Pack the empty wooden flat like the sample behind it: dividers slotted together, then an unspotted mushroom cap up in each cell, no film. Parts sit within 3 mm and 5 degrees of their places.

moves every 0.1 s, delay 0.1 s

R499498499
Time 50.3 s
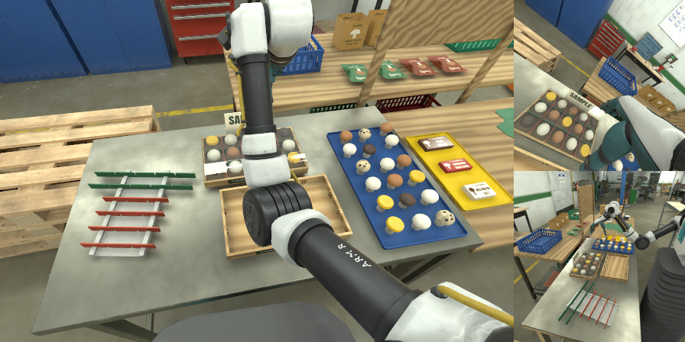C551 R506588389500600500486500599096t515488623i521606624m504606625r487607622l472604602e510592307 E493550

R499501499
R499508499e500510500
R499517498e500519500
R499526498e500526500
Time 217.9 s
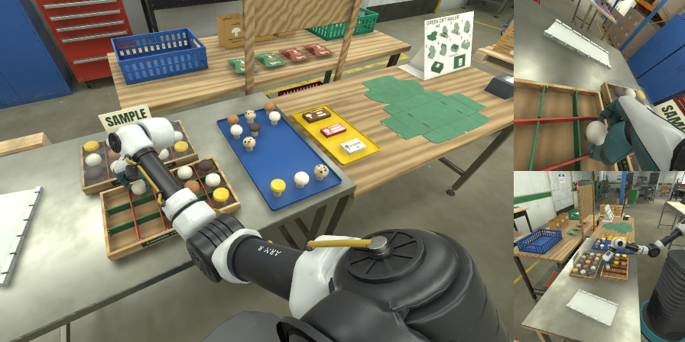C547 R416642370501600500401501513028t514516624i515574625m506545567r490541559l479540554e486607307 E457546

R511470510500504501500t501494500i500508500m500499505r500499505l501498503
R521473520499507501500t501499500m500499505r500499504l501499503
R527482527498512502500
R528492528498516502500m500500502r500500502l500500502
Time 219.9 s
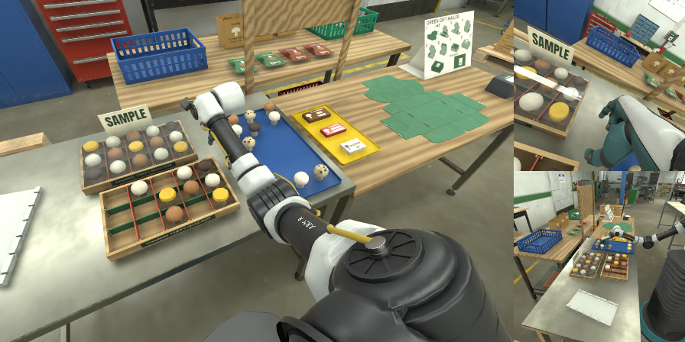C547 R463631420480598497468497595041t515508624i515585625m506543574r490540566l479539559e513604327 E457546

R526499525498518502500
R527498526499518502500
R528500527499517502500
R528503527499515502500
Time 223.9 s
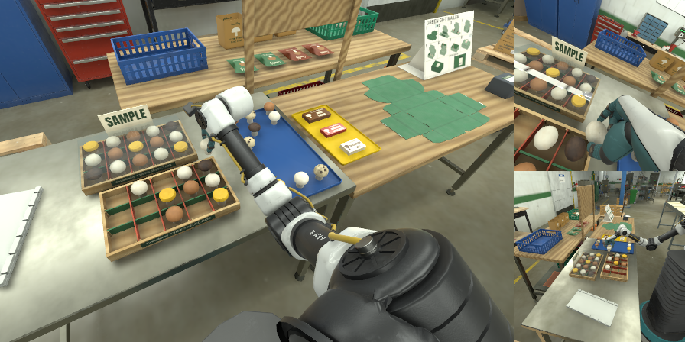C547 R463627400477597490457499590024t515519624i515573625m506543567r491541560l479541553e522613321 E457546

R476498455500480500500
R476499455500480501500
R476499455499480500500
R476498455499480500500
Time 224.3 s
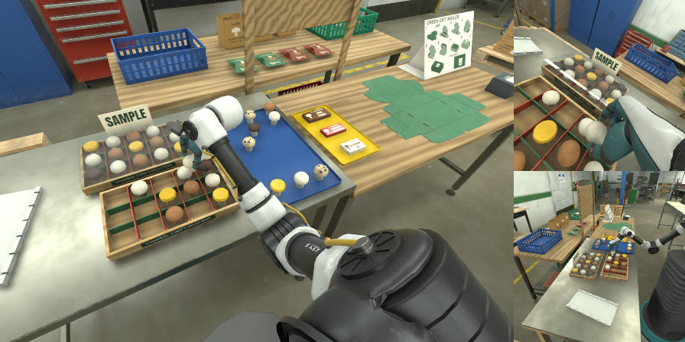C547 R453627382481597483433499574024t515519624i515573625m506543567r491541560l479541553e519618315 E457546

R475498455500481500500
R476498455500481500500
R476498455500481500500
R476498455500481500500
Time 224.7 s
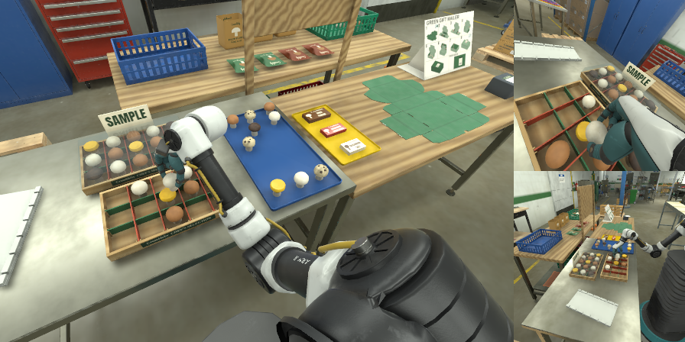C547 R444627363486597479415500553024t515519624i515573625m506543567r491541560l479541553e511621307 E457546

R476498455500482500500
R477498456499485500500
R481498463499491500500
R486498472500496500500
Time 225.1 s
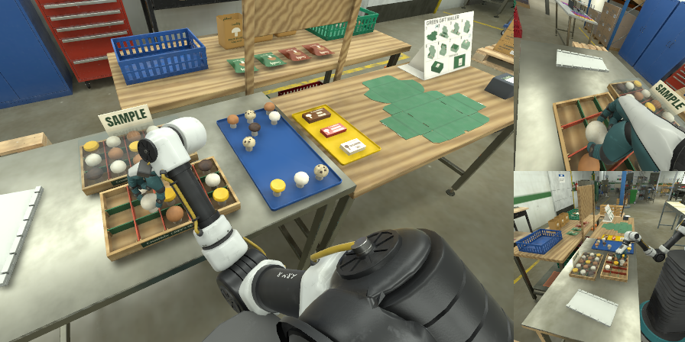C547 R434627345492597476405500532024t515519624i515573625m506543567r491541560l479541553e500622296 E457546

R493498486
R498499495
hold
hold
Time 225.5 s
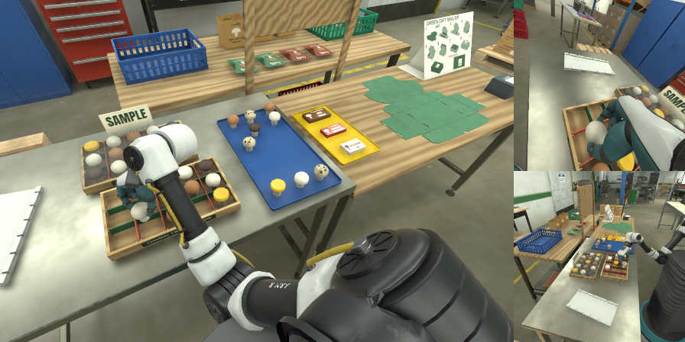C547 R432627341492597476405500530024t515519624i515573625m506543567r491541560l479541553e495621290 E457546

hold
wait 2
R501508498500499501500
R502519498501499502500
R502528499502500503500
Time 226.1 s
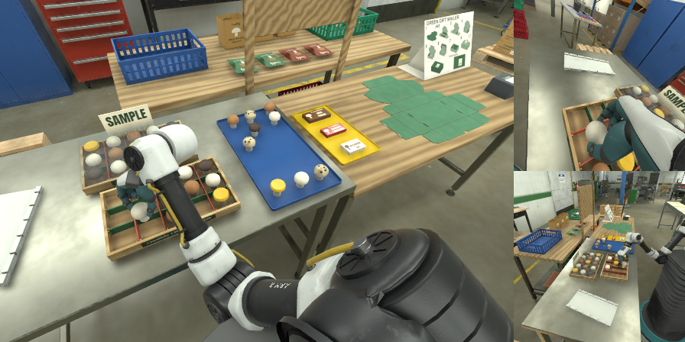C547 R432628341492597476405499530024t515519624i515573625m506543567r491541560l479541553e495622289 E457546

R501529499
R500524498501500502500
R500517498
R500507499
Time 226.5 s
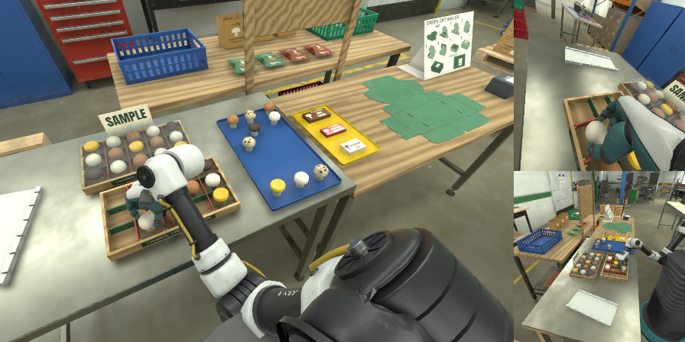C547 R432640341489597477405496530024t515519624i515573625m506543567r491541560l479541553e501626286 E457546

hold
hold
hold
hold
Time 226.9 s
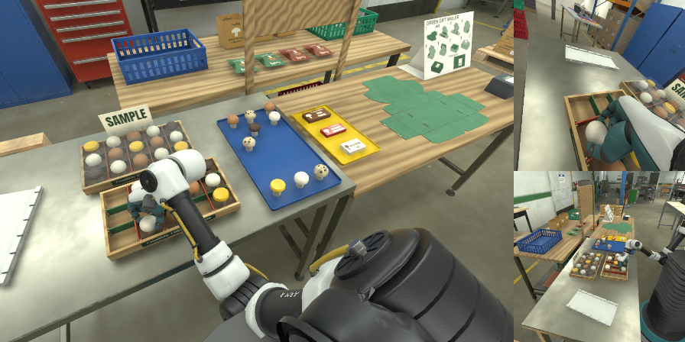C547 R432642341488597478405495530024t515519624i515573625m506543567r491541560l479541553e502626285 E457546

hold
hold
R500500499
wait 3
Rt500503500i501497500
R500500499t500499500i500499500
Rt500498500i500502500
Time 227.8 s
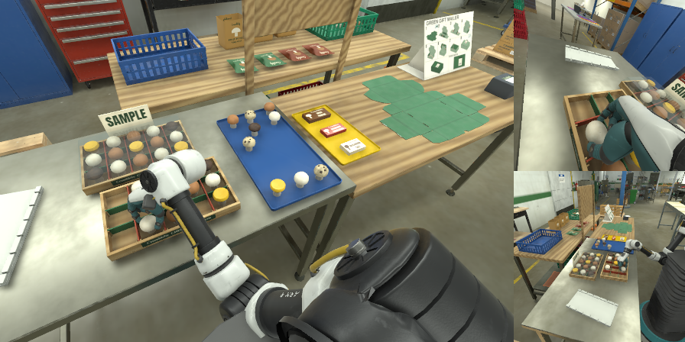C547 R432642341488597478405495530025t515519624i515573625m506543567r491541560l479541553e502626285 E457546

R500497499t500496500i500504500
R500487499t500490500i500512500m500500502r500500502l500500501
R504477501i500512500m500500504r500499503l500499502
R518475506500499500500t500494500i500508500m500500506r500499505
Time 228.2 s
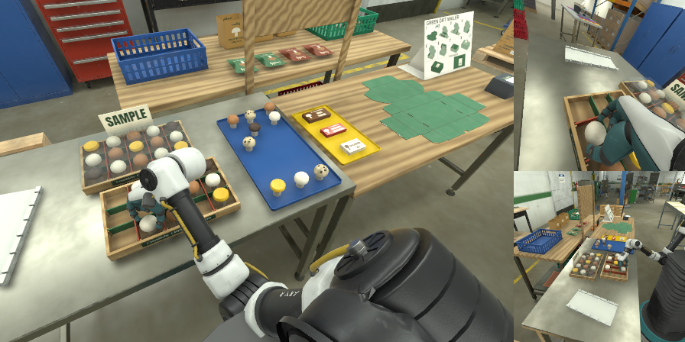C547 R433639341488597478405495530035t515512624i515581626m506543568r491541561l479541554e502626286 E457546

R535481512500497499500i500502500m500500505
R547489516500493499500l500500502
R550494518500490499500m500500502r499500502l500500502
R551497518499489499500
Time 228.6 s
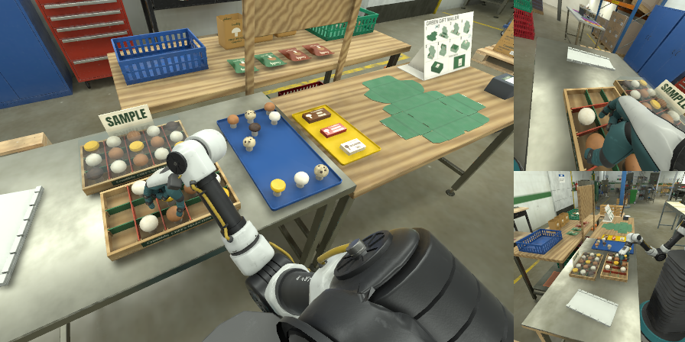C547 R448633347491597477403496523041t515508624i515585626m506543573r491540565l479540556e513626296 E457546

R549498518499489499500l500500502
R549498518499489499500
R550498517499489499500
R550498517499490500500l500500501
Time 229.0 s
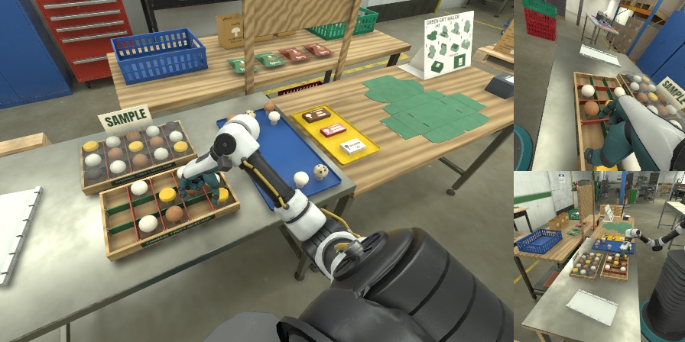C547 R468633355496597476400498508041t515508624i515585626m506543574r490540566l478540558e541620312 E457546

R550498518500490500500
R550498519500489499500
R550498519500489499500l501499501
R550498518499489499500
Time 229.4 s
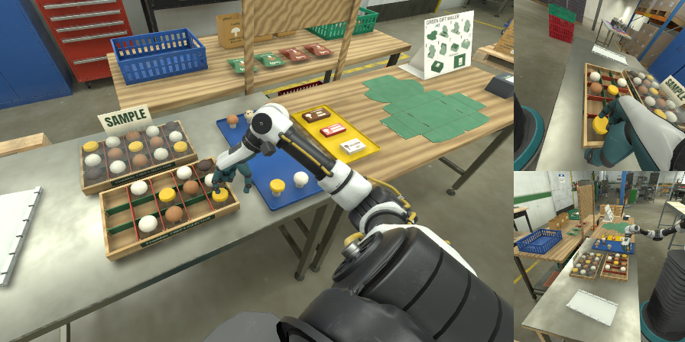C547 R489633363501597475400499492041t515508624i515585626m506543574r490540566l478540559e564604322 E457546

R550498518499489499500
R547500517500490499500
R544501516500492499500
R534503512
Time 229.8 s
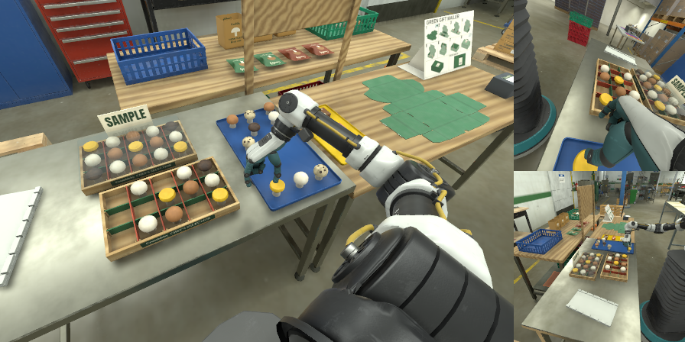C547 R509633371505597475402500478041t515508624i515585626m506543574r490540566l479539560e575589326 E457546

R524504508500498499500
R512503503
hold
hold
